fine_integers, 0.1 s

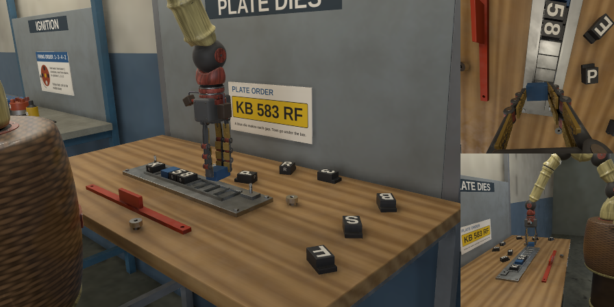R 550 207 95, -1 -1 -100, 85 53 -2, 47. Base. Camera 188 -857 440, 34 90 -27, 93 -37 -6
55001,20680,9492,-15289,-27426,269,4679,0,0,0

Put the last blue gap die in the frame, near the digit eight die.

54160,25671,9194,-16787,-26465,120,3894,0,3,0
